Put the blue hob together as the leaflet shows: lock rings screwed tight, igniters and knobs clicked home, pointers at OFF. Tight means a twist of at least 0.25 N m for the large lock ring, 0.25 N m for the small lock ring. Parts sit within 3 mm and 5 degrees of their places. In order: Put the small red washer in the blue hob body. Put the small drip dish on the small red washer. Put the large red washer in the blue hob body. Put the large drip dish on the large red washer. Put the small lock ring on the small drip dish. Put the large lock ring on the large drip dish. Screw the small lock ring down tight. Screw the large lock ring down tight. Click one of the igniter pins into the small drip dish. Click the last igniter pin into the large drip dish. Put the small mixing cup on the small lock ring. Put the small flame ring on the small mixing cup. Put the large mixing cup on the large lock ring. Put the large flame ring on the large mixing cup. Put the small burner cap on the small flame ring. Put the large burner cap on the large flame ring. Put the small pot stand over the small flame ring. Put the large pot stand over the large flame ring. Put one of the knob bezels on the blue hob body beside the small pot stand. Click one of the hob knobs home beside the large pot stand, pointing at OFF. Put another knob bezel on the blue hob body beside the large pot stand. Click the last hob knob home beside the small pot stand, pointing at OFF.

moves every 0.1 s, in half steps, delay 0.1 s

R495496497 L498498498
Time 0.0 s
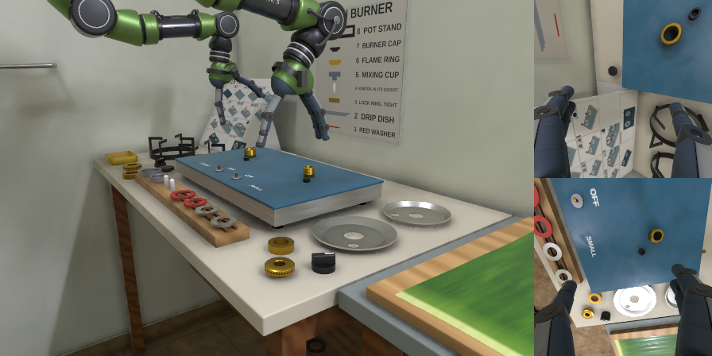C516 R512536455500600500589500546126t500425646i512574647m488574647e456450423 L480530558542588522422548459126t500575645i512426647m488426647e393468513

L502498487500504500500
L507498472502508502500
R493496497 L516498444505516503500
L524498418507524505500
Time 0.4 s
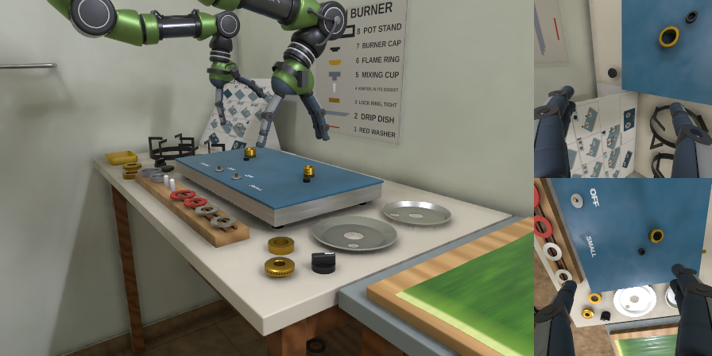C516 R513536455500600500589500546126t500425646i512574647m488574647e457449423 L481530555543588521420548463126t500575645i512426647m488426647e393468511

L533498390511532506500
L537496371513538506500
L539492359515542505500
L538488351515544505500
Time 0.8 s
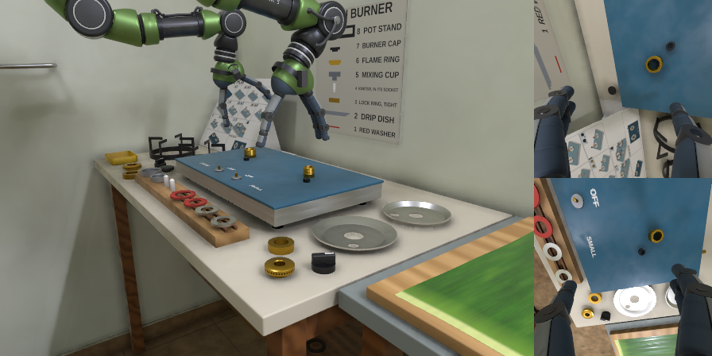C516 R512536455500600500589500546126t500425646i512574647m488574647e457450423 L486530540543588519414547478126t500575645i512426647m488426647e395469505

L535486349515546503500
L532482352514544501500
L526482365514540501500
L521480382512536500500
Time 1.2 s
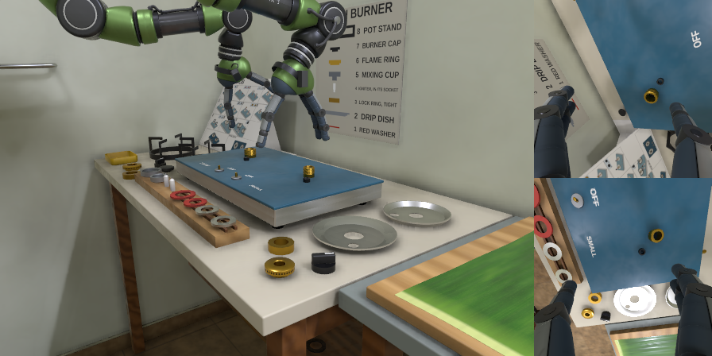C516 R512536455500600500589500546126t500425646i512574647m488574647e457450423 L493528514546587516411546506126t500575645i512426647m488426647e397470492

L516482408510528500500
L508486433506520499500
L505490458504512499500
hold
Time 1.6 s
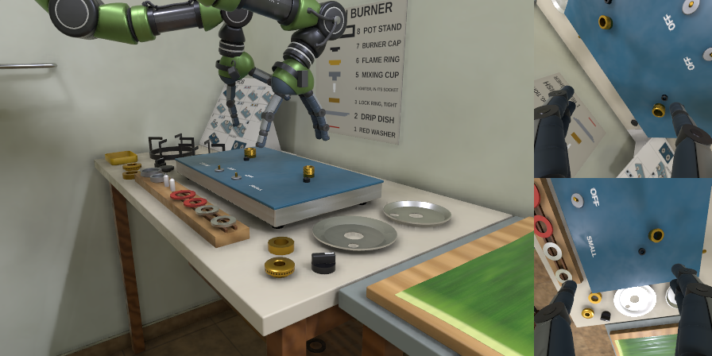C516 R512536454500600500589500546126t500425646i512574647m488574647e457450423 L495526502548587514413545518126t500575645i512426647m488426647e397470487

hold
hold
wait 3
L494496501
hold
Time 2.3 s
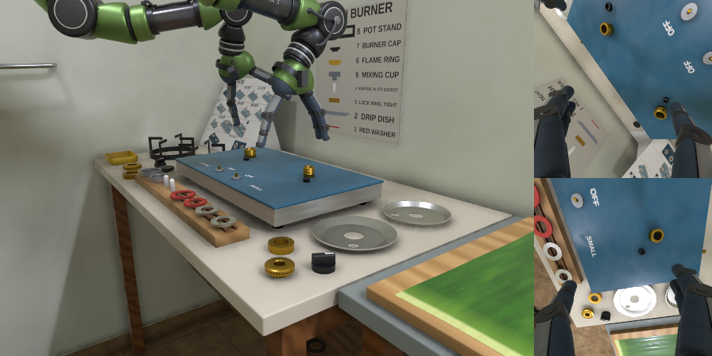C516 R513536455500600500589500546126t500425646i512574647m488574647e457450423 L495525500548587513413545520126t500575645i512426647m488426647e397470486

hold
hold
hold
B502499500
B508497498
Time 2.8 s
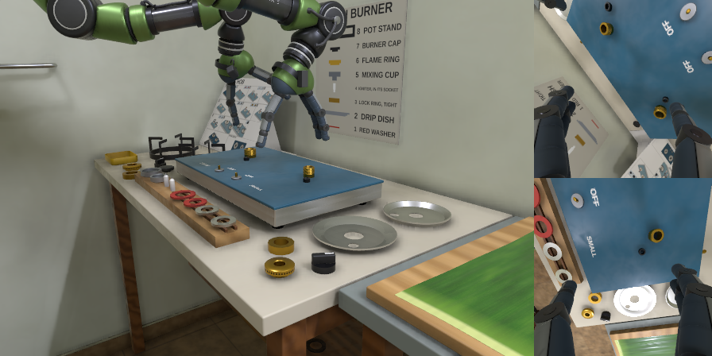C516 R512536455500600500589500546126t500425646i512574647m488574647e457450423 L495525501548587513413545520126t500575645i512426647m488426647e397471486

B516493496
B525489495
B532486494
B538484492
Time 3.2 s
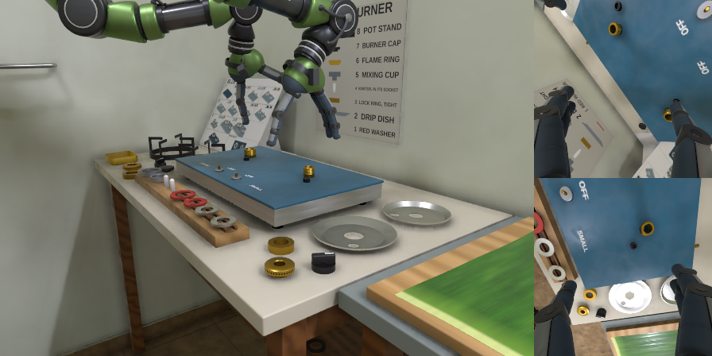C516 R520536453500600500589500545126t500425646i512574647m488574647e464449423 L504525500549586513414546521126t500575645i512426647m488426647e404470486

B543482491
B547480491
B549479490
B549479490
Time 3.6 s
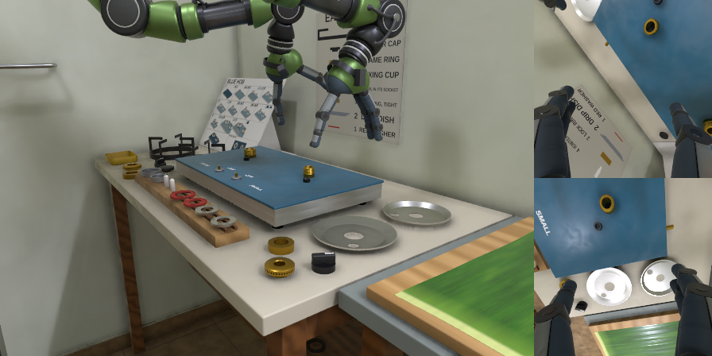C516 R542536450500600500590500543126t500425646i512574647m488574647e483449421 L527525497549587511414545523126t500575645i512426647m488426647e425471486

B548480490
B546480490
B542482491
B538484492
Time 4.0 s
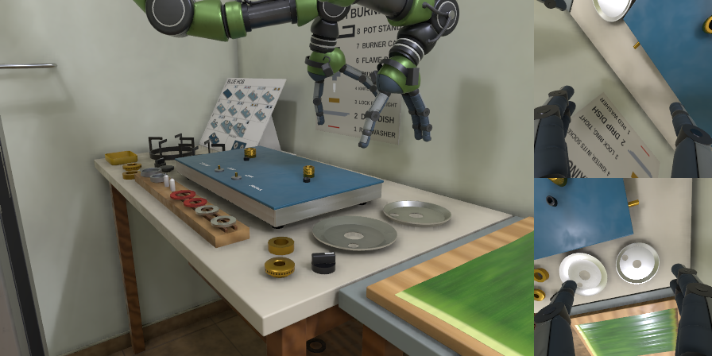C516 R565537446500600500592500540126t500425646i512574647m488574647e505450419 L551525493549587510415545526126t500575645i512426647m488426647e449471485

B532487493
B525489495
B517493497
B508496498
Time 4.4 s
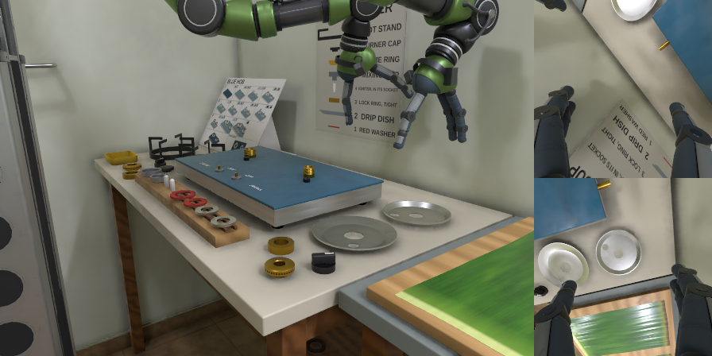C516 R581537443500600500592500538126t500425646i512574647m488574647e521450416 L567526490549587509415545528126t500575645i512426647m488426647e466471484

hold
hold
hold
hold
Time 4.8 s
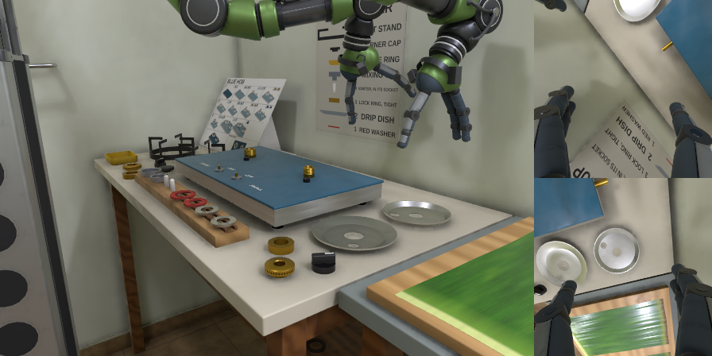C516 R580536442500600500592500538126t500425646i512574647m488574647e521450416 L566525489549587509415545528126t500575645i512426647m488426647e467471483

hold
hold
hold
hold
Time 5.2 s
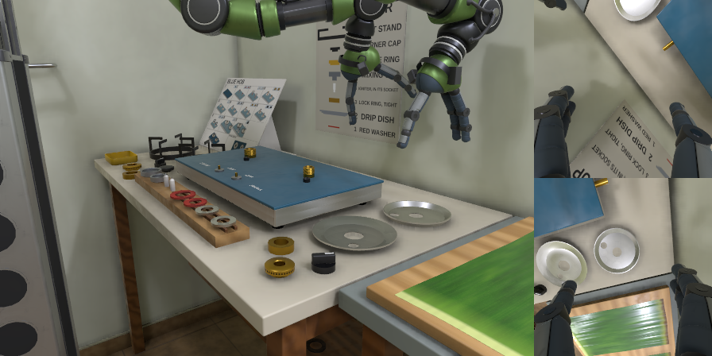C516 R581537442500600500592500538126t500425646i512574647m488574647e522449416 L567525490549587509415545528126t500575645i512426647m488426647e468471483

hold
hold
hold
hold
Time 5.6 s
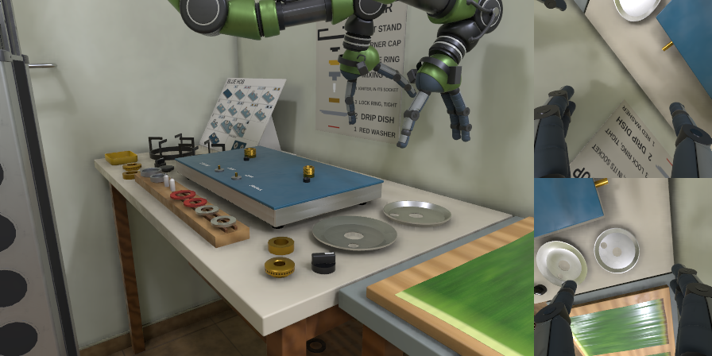C516 R580536442500600500592500538126t500425646i512574647m488574647e522450416 L567525490549587509415545528126t500575645i512426647m488426647e467471483

hold
R494502499e505496503 L498504500
R494514499e504510501 L496516501e504514501
R494532499e507526503 L496534499e504532501
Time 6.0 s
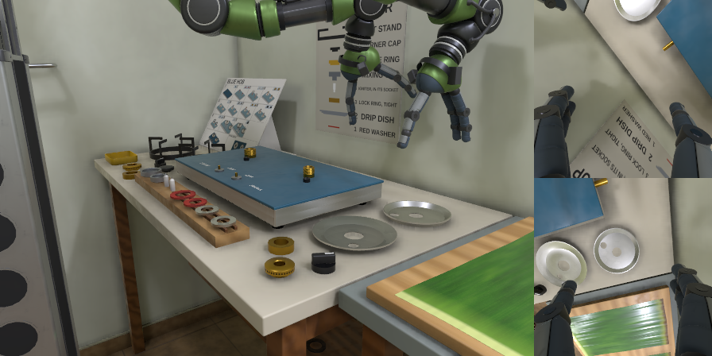C516 R580537442500600500592500538126t500425646i512574647m488574647e522450416 L567526490549587509415545528126t500575645i512426647m488426647e468471483

R494552499e511530504 L496554501e504546501
R496564499e522516510 L498566500e504554501
R496566499e522520508 L498568500e504556501
R494562499e513534506 L498564500e504556501
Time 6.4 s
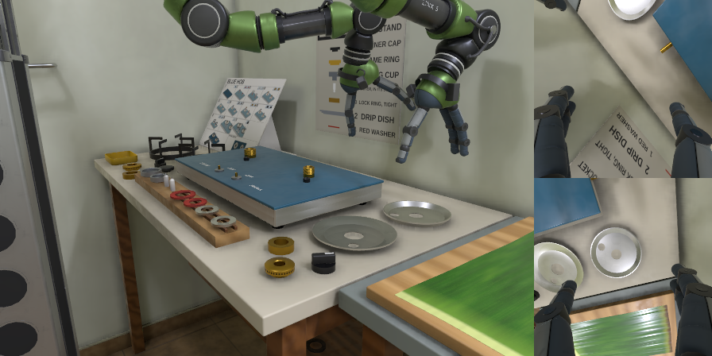C516 R580547442500600500592500538126t500425646i512574647m488574647e524455417 L567535490549587509415545528126t500575645i512426647m488426647e468479483

R493554497e504552501 L496558501e504556501
R491544498e489578494 L496546501e504554501
R491528498e484574493 L496530501e504542501
hold
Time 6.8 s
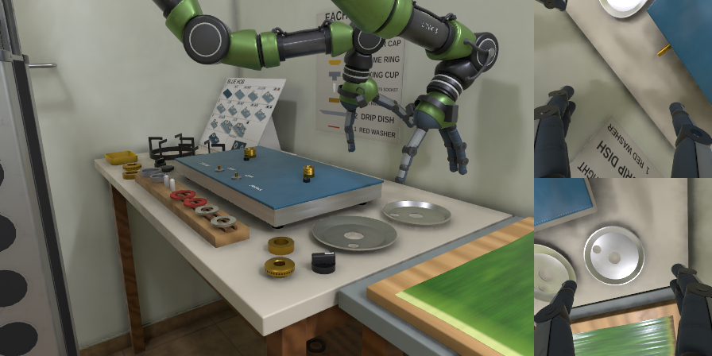C516 R580554442500600500592500538126t500425646i512574647m488574647e524461417 L567543490549587509415545528126t500575645i512426647m488426647e467486483

hold
hold
hold
hold
Lt500501500i500499500m500499500
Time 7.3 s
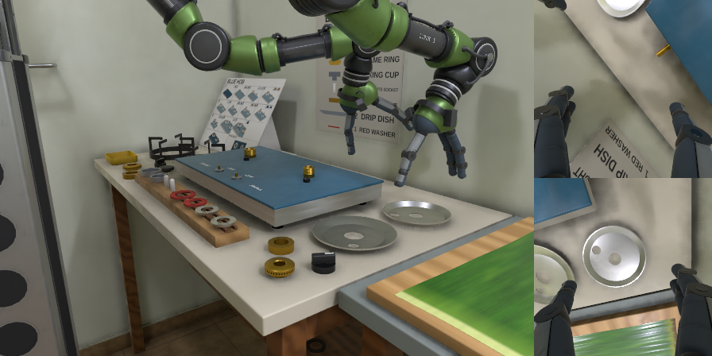C516 R580556442500600500592500538126t500425646i512574647m488574647e522469416 L567544490549587509415545528126t500575645i512426647m488426647e467490483

Lt500507497i500493497m500493497
Lt500517490i500483491m500483491
Lt500523484i500477485m500477485
Lt500520485i500479485m500479485
Lt500512490
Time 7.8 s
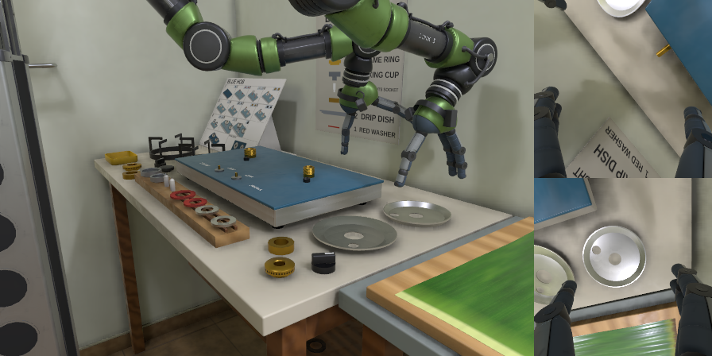C516 R580556442500600500592500538126t500425646i512574647m488574647e522469416 L567544490549587509415545528126t500595634i512407636m488407636e467490483

hold
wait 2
Rt500499499i500501499m500501499
Rt500493496i500508496m500508496
Rt500483490i500518490m500518490
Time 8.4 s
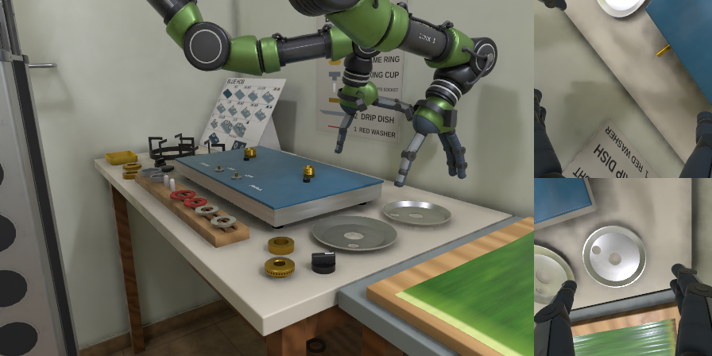C516 R580556442500600500592500538126t500425645i512574647m488574647e522469416 L567544490549587509415545528126t500602627i512398629m488398629e467490483

Rt500477485i500524485m500524485
Rt500479486i500521486m500521486
hold
Rt500495495
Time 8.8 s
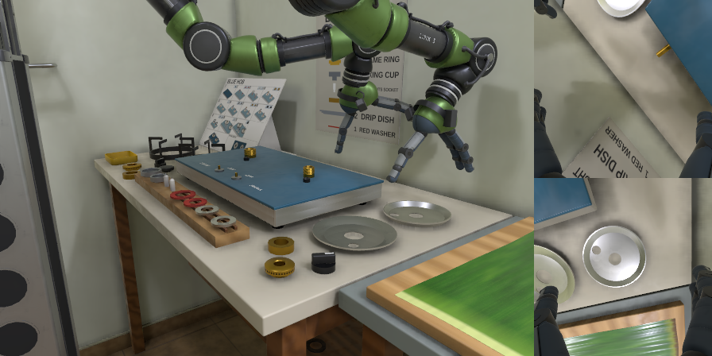C516 R580556442500600500592500538126t500402631i512597633m488597633e522469416 L567544490549587509415545528126t500602627i512398629m488398629e467490483

hold
hold
R503496504503490493500t500507505i500492504m500492504 L481504497506506497500t500492505i500508504m500508504
R510496508504476489500t500513509i500487508m500487508 L464512494511514496500t500487509i500513508m500513508
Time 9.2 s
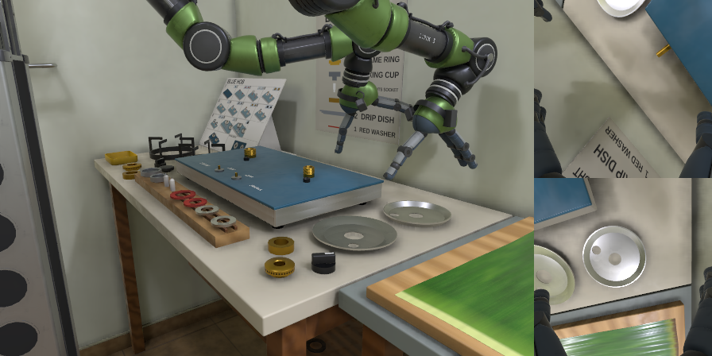C516 R580556442500600500592500538126t500399628i512602629m488602629e522469416 L567544490549587509415545528126t500602627i512398629m488398629e467490483

R508498511504452487500t500513509i500489507m500489507 L433520490519526492500t500487509i500513508m500513508
R500500510502428489500t500511507i500489507m500489507 L408522484525536491500t500488509i500512509m500512509
R489500506499404496500t500513508i500489507m500489507 L380518479529542493500t500488508i500512508m500512508
R480498500496390501500t500506505i500493505m500493505 L363512474529546493500t500488508i500512508m500512508
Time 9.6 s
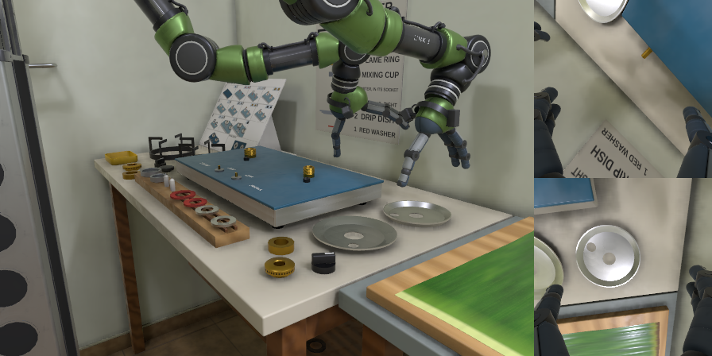C516 R582556444505600503583494556126t500412637i512589637m488589637e518473417 L560547488553584510420545540126t500588638i512412638m488412638e457497482

R473498495493382505500t500508504i500492504m500492504 L352502470528548495500t500487505i500513506m500513506
R468498492491378508500t500501501i500497502m500497502 L347496465524548498500t500487503i500513504m500513504
R470504493491376506500t500503502i500495503m500495503 L346488459520548500500t500489501i500512502m500512502
R477508496492376503500 L343482455519548503500t500488500i500512500m500512500
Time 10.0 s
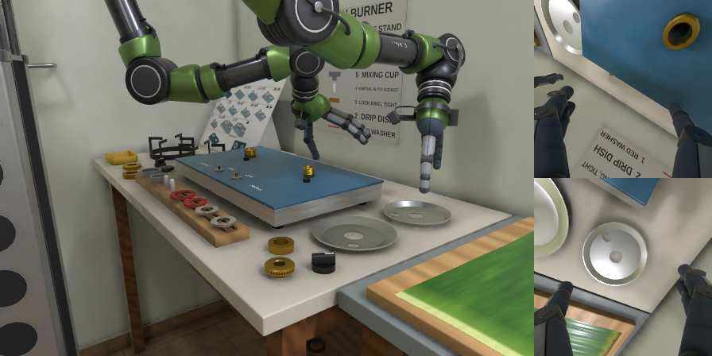C516 R579556444502600503536496593126t500421643i512580643m488580643e510482417 L538548484558581508435540565126t500571646i512428646m488428646e433508482

R482516499496378501500t500513505i500490504m500490504 L345478451513548506500t500489500i500511500m500511500
R486526501498384498500t500529508i500478507m500478507 L346478447510550508500t500489499i500510499m500510499
R486542501498404498500t500498499i500501500m500501500 L349480442506552513500t500489500i500511500m500511500
R488556500498430498500 L353484440505556515500t500489500i500511500m500511500
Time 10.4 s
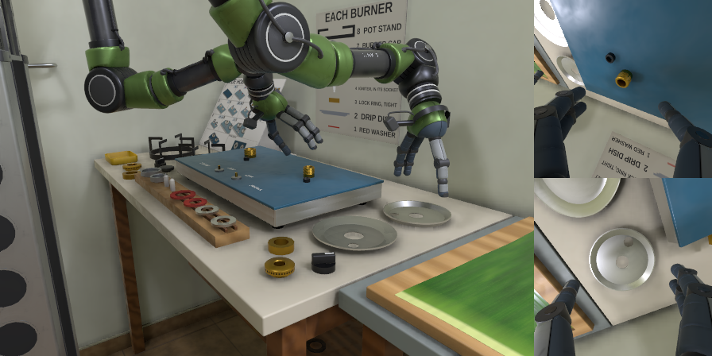C516 R576558444499600501472499596117t500434649i512569648m488569648e498492414 L514545476557582500454532583097t500557646i512443647m488443647e409511486

R492556499500458498500 L358490435501560518500t500488500i500512500m500512500
R494550501i500504498m500504498 L363496431500564522500t500488500i500512500m500512500
R498532500 L371504430502570524500t500489500i500512500m500512500
R498516500500498500500 L378512431505576526500t500495500i500504500m500504500
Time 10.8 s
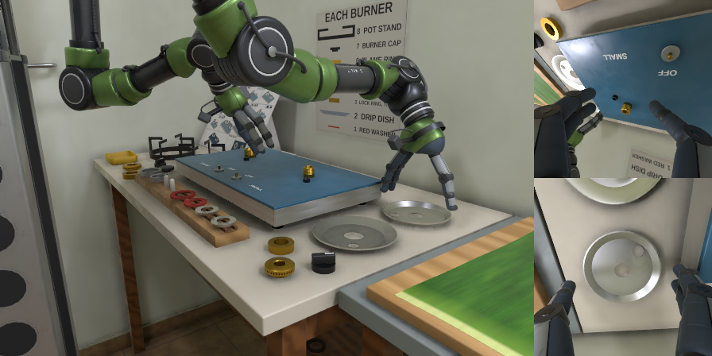C516 R575567444500600500444500583126t500424645i512575646m488575646e493496412 L492543466547587485479527594069t500543646i512457647m488457647e393510493

L386524435507582525500t500482496i500514498m500514498
L395534440511586526500t500497500i500502500m500502500
L405546450518592523500t500486497i500513498m500513498
L418554462524598520500t500507502i500498501m500498501
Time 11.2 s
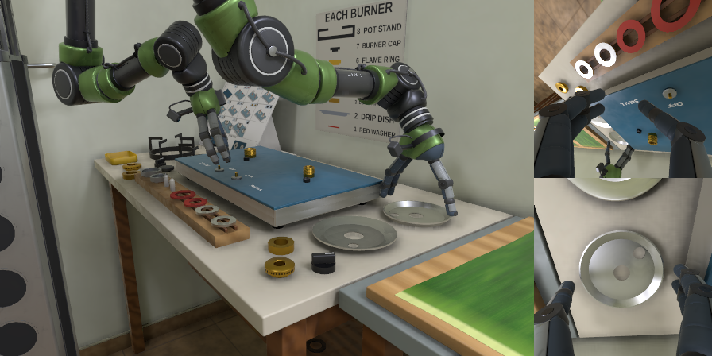C516 R575569444500600500443500582126t500423644i512576645m488576645e494496412 L473547455526593473516523596044t500529644i512468646m488468646e386508501

L435560477531602515500t500507501
L450562493536602510500
L468558504540594505500
L482550511538580499500
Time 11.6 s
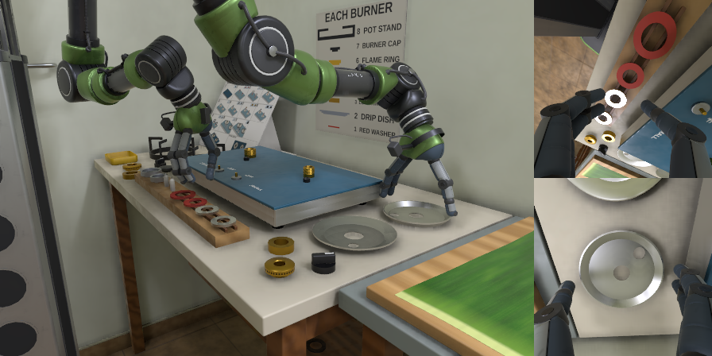C516 R575569444500600500443500582126t500423644i512576645m488576645e494496412 L462556451504598480561514578050t500534645i512467647m488467647e386506507

L492536514530562499500
L498524511522542498500
L499512506512524498500
L498506502506512499500
